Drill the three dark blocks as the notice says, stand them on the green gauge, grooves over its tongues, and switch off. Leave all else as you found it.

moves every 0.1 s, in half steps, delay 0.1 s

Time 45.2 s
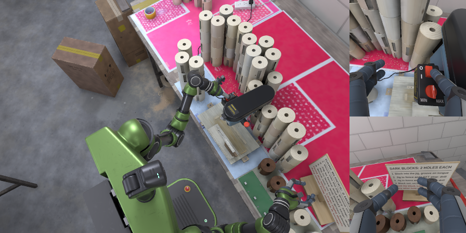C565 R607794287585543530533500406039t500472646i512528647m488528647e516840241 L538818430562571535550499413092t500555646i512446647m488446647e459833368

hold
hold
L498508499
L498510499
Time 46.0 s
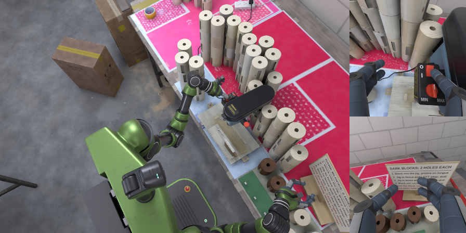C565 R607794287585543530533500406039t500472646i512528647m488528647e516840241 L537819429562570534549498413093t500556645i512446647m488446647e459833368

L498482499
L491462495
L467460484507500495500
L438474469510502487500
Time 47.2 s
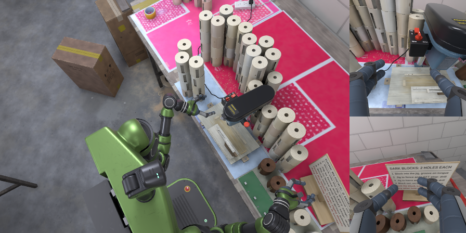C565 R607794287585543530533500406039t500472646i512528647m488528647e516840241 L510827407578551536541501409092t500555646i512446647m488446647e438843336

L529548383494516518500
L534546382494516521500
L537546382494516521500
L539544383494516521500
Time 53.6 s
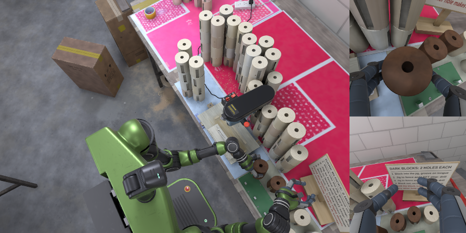C565 R607794287585543530533500406039t500472646i512528647m488528647e516840241 L575867327566574489507480402075t500545645i512453647m488453647e454842335

L413464498464472513500
L413464508464472513500
L412464518464472513500
R496500502 L412464528464472513500
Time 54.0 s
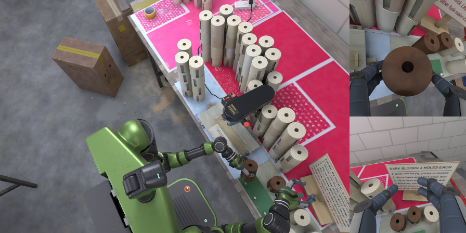C565 R607794287585543530533500406039t500472646i512528647m488528647e516840241 L560861327562577484525461411075t500545645i512453647m488453647e440843332

R483508515500494500500 L415466537466470514500
R469520529499486502500 L417470547466470514500
R450534550499478502500 L420476554464472513500
R438544566499472502500 L422482561466472511500
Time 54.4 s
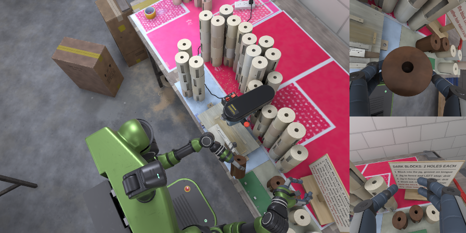C565 R605796289584543533536500407039t500472646i512528647m488528647e514840241 L547856333559578479542448425075t500545645i512453647m488453647e428843328

R429550577499466502500 L424488565464472513500
R424556580498464503500 L428494568466470514500
R420562579499462504500 L430500572466470514500
R419566577500462503500 L433504575466472514500
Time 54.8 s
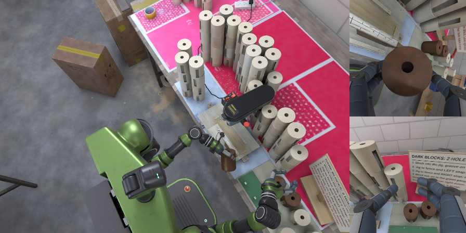C565 R592806304575545549555499417039t500472646i512528647m488528647e505842241 L532854345557577472559437449075t500544645i512453647m488453647e422841321

R417570570502462501500 L434508578466472514500
R416572564503462500500 L435510579466472514500
R416576558503462500500 L436512582466470514500
R415578553503462500500 L437516583466470514500
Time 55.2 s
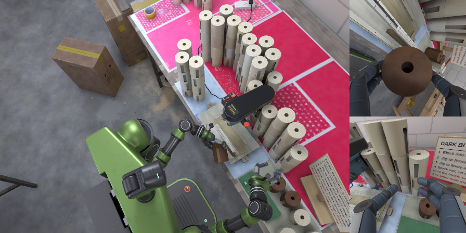C565 R578818317561545565572500431039t500471646i512528647m488528647e495843237 L521855358557575466571435474075t500544645i512453647m488453647e424841316

R415582550503462500500 L437518583464472513500
R414586544504462498500 L437518583464472513500
R414588542504462498500 L437516583466472514500
R413590539505464497500 L438518586465472516500
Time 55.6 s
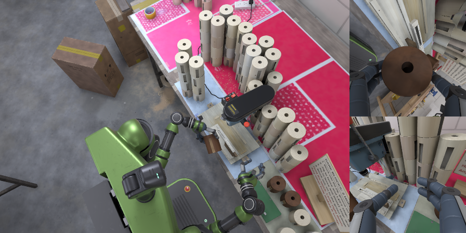C565 R563833326546543578586501449039t500471646i512528647m488528647e486843232 L510858373558571460578437501075t500544645i512453647m488453647e430842316

R413588536507464498500 L440518585465472516500
R416588536507464498500 L445520586465472516500
R419584535506464499500 L458526586467472512500
R426576533504468498500 L470530583470474512500
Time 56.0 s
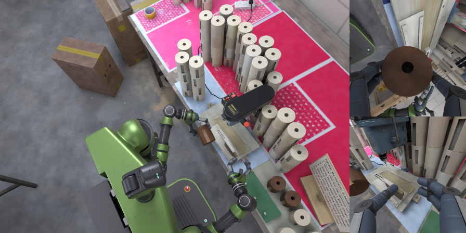C565 R548848333529539587595501469039t500471646i512528647m488528647e481842228 L500862387559567455581447527075t500544645i512453647m488453647e435843323

R439562526504474498500 L487530571477480510500
R454548517501480498500 L497526556483484509500
R471528508 L502516532
R486512502500494500500
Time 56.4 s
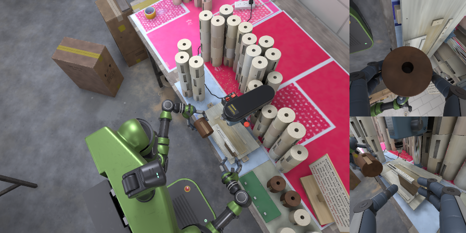C565 R537859338516537591599500483039t500471646i512528647m488528647e481842227 L498867400561564453579457543075t500545645i512453647m488453647e437843332

hold
L498496499500500500500
hold
L498498499498500499500
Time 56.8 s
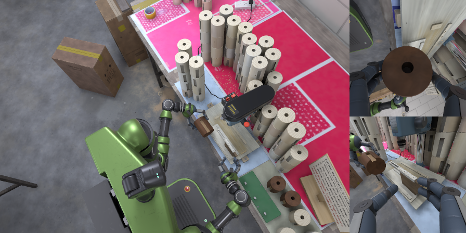C565 R536860338514537592599500485039t500472646i512528647m488528647e481842227 L499867401561564453579458544075t500545645i512453647m488453647e437843334

L498498499
R500498500
hold
R500498500
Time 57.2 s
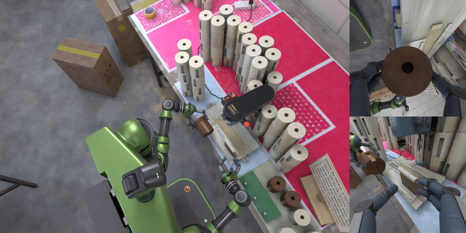C565 R536860338514538592599500485039t500472646i512528647m488528647e482842227 L499868401561564453579458545075t500545645i512453647m488453647e437843334

hold
hold
hold
hold
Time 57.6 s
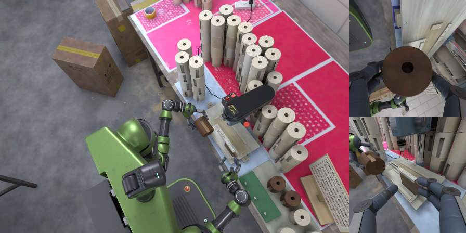C565 R537860339514538592599500485039t500472646i512528647m488528647e482842227 L499868401561564453579458545075t500545645i512453647m488453647e437843334

hold
hold
hold
hold
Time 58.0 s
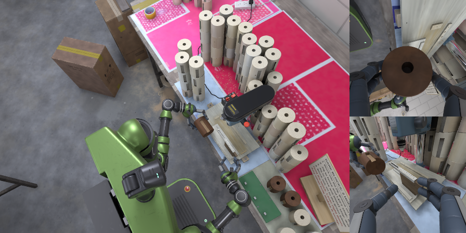C565 R537860339514538592599500485039t500472646i512528647m488528647e482842227 L499868401561564453579458545075t500545645i512453647m488453647e437843334

hold
hold
hold
hold
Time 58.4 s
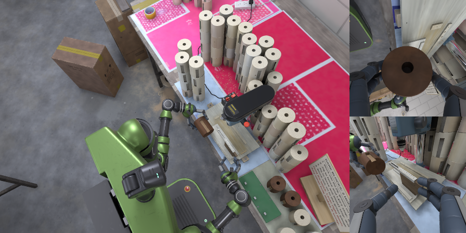C565 R537860339514538592599500485039t500472646i512528647m488528647e482842227 L499868401561564453579458545075t500545645i512453647m488453647e437843334

hold
hold
L513504506498500499500
R500500497 L530512514
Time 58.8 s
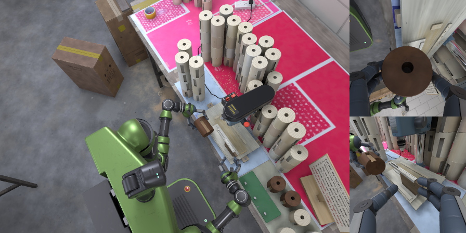C565 R537860339514538592599500485039t500472646i512528647m488528647e482842227 L499868401561564453579458545075t500545645i512453647m488453647e437843334

R508506496499508502500 L545520523496500499500
R518516496496516502500 L555524528494500498500
R529526495493526502500 L551526525
R536534493492534504500 L544528519497500498500
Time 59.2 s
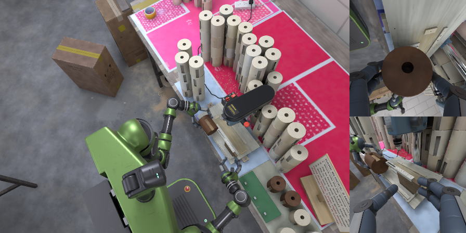C565 R539862338519539590598501479039t500472646i512528647m488528647e481842227 L507872405561562451579458545075t500545645i512453647m488453647e439843339

R543540491492538504500 L531530512
R546542490489542504500 L521528506
R547542492489542504500 L515520494
R548542494489542504500 L512508481
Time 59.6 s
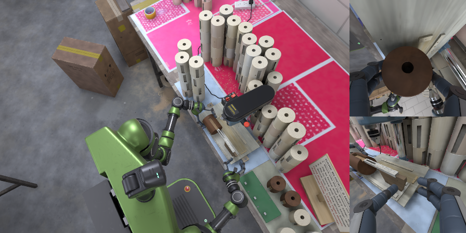C565 R547869337538545581590501457039t500472646i512528647m488528647e480842224 L512877407561561450579458546075t500545645i512453647m488453647e440842344

R542542502492536504500 L515500471
R532538515494528501500 L518498464
R517532526497516500500 L523498455
R504524537 L528498445
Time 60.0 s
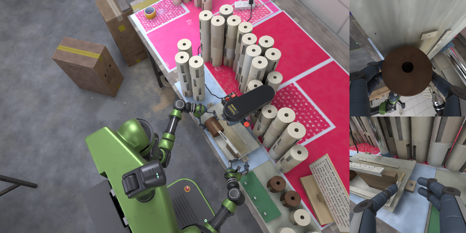C565 R554876338552550570580500440040t500471645i512528647m488528647e481842224 L515878403562561451578458546075t500545645i512453647m488453647e440843341

R498514542 L535500436
R498508544t500499501 L539502437
R517502544 L546504457
R537500547 L551506484
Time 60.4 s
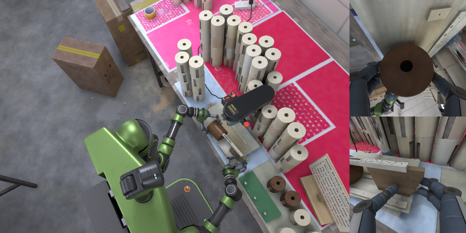C565 R551879343552550569580501440040t500473644i512532648m488528647e484842226 L520877394562561451578459547075t500545645i512453646m488455646e438843335

R553502549t500497502i500493499 L555508505
R562508554t500500501i500494498m500497499 L556510516
R568512556t500504501i500488497m500493498 L556514519
R571516561t500511499i500480496m500487497 L557516522
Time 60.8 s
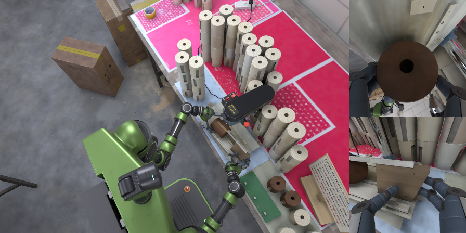C565 R555876348550549571581503441043t500474642i512541648m488528647e488843231 L527876397562561451578458547075t500547645i512455646m488457645e441843339

R555524553t500518495i500473494m500480494 L548512523
R526532535t500513497i500480496m500481495 L535502520
R504532521t500507499i500492498 L520496513
R494528513t500499502i500502501m500480496 L510496503501500498500
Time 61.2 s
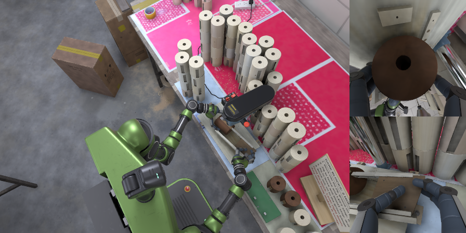C565 R565875356553550569578504437021t500487639i512517643m488534647e495843239 L534878402562561450578459546074t500545645i512451646m488455646e445842346

R495528509496496492500t500494504i500507502m500483498 L504496495
R496528505t500491505i500508503m500486499 L502498494
R505524491t500489505i500508502m500487499 L502498494
R510518475497494490500t500489504i500507501m500489499 L502500494
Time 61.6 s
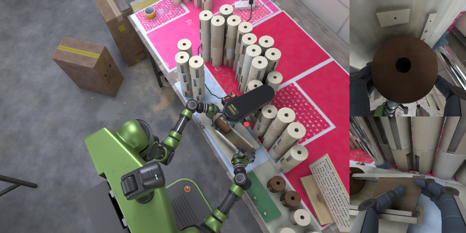C565 R565875356553551568577504437026t500486640i512523645m488534647e495843240 L534878402562561451578458547074t500545645i512452646m488455646e445842346

R501496460499490489500t500489504i500505501m500491499
R487468452501486486500i500504501
R478436457508478481500t500498502i500501501m500497500 L500496497
R476408466513472474500t500496501i500499500m500503500
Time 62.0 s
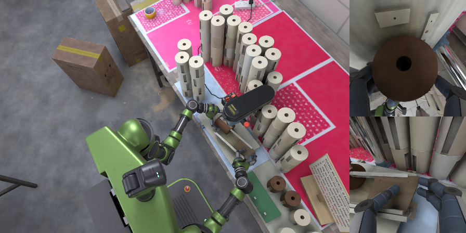C565 R565873350552549571581500441035t500474645i512529646m488525646e493843237 L534878402562561451578458546074t500545645i512452646m488455646e444842346

R476402479515466474500i500499500
R481406488515464474500
R485412493515464474500
R487414497515464474500
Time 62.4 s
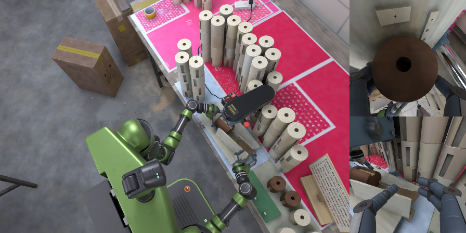C565 R561856347543535584590492457040t500471645i512528646m488528646e490843234 L534878401562561451578458546074t500545645i512452646m488455646e444842345

R488410499517464475500
R487408500517464475500
R488406503517466475500
R489402507515466474500
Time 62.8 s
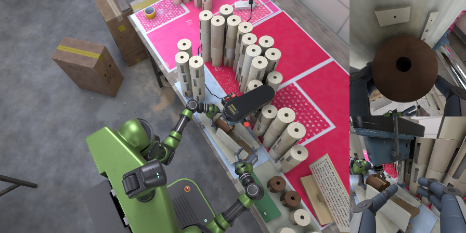C565 R559842347530522593595482474040t500471645i512528646m488528646e493843237 L534878402562561451578458546074t500545645i512452646m488455646e444842345

R490394513515466474500
R492388519515464474500
R493382528516466477500
R496382535515468478500
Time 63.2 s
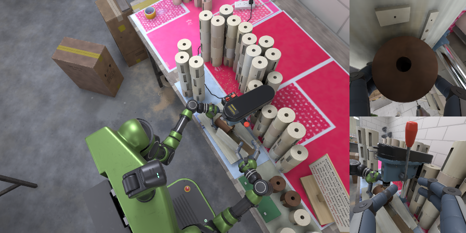C565 R557824350512510599595469491040t500471645i512528646m488528646e502842244 L534878401562561451578458546074t500545645i512452646m488455646e444842345

R496390540512472481500
R497404543511476483500
R496428548507484488500
R494450553506490492500t500504500i500496500m500497500
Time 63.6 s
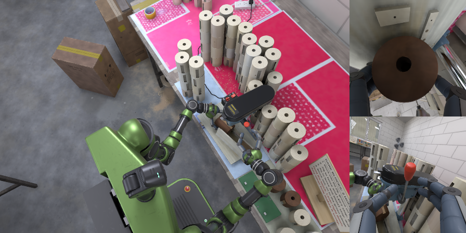C565 R557805357495502600591458505040t500471645i512528646m488528646e516838255 L534878402562561451578458546074t500545645i512452646m488455646e444842345

R494470553i500495500m500496500
R493484548t500504500
R495492532i500498500
Rt500509498i500493499m500494499
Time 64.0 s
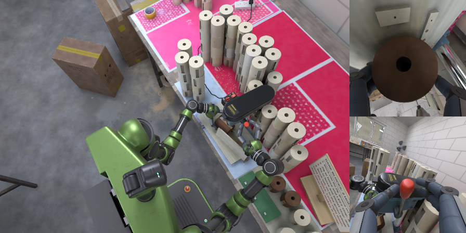C565 R556798367491500600589455508032t500475645i512524646m488525646e521834262 L534878402562561451578458546074t500545645i512452646m488455646e444842345

Rt500502500i500498500m500499500
Rt500507498i500494499m500495499
Rt500496501i500502501m500501501
hold
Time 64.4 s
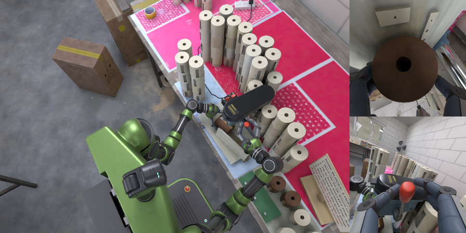C565 R555798369491500600589455508024t500479644i512520646m488521646e521834263 L534878402562561451578458546074t500545645i512452646m488455646e444842345

Rt500495502
Rt500498501i500502500 L500496497
R499500494 L501496496
Rt500501500
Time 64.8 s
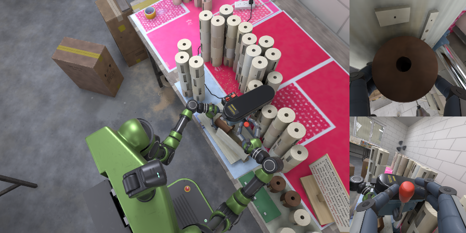C565 R555798369491500600589455508031t500475646i512522647m488522647e521834263 L534878401562561451578458546074t500545645i512452646m488455646e444842345

hold
hold
hold
hold
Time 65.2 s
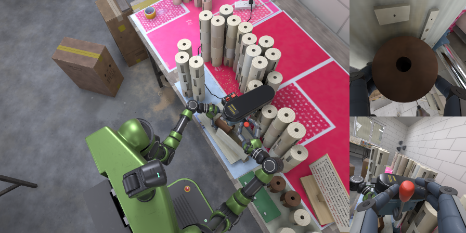C565 R556798368491500600589455508030t500476646i512523647m488522647e521834263 L534878401562561451578458546074t500545645i512452646m488455646e444842345

hold
hold
hold
hold
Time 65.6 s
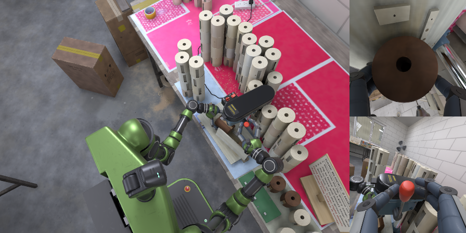C565 R556798368491500600589455508030t500476646i512523647m488522647e521834263 L534878401562561451578458546074t500545645i512452646m488455646e444842345

hold
hold
hold
hold
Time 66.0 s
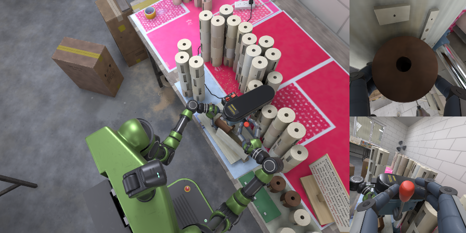C565 R556798368491500600589455508030t500476646i512523647m488522647e521834263 L534878401562561451578458546074t500545645i512452646m488455646e444842345

hold
hold
hold
hold
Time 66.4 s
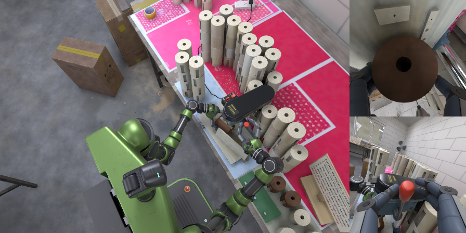C565 R556798368491500600589455508030t500476646i512523647m488522647e521834263 L534878401562561451578458546074t500545645i512452646m488455646e444842345

hold
hold
hold
hold
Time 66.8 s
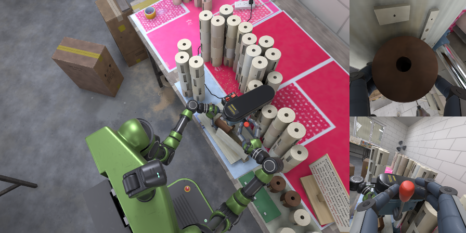C565 R556798368491500600589455508030t500476646i512523647m488522647e521834263 L534878401562561451578458546074t500545645i512452646m488455646e444842345

hold
hold
hold
hold
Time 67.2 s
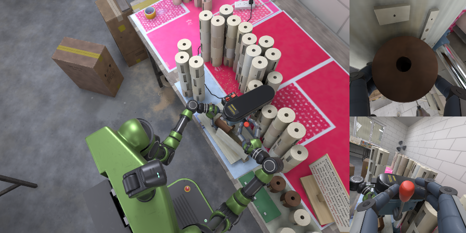C565 R556798368491500600589455508030t500476646i512523647m488522647e521834263 L534878401562561451578458546074t500545645i512452646m488455646e444842345

hold
hold
hold
hold
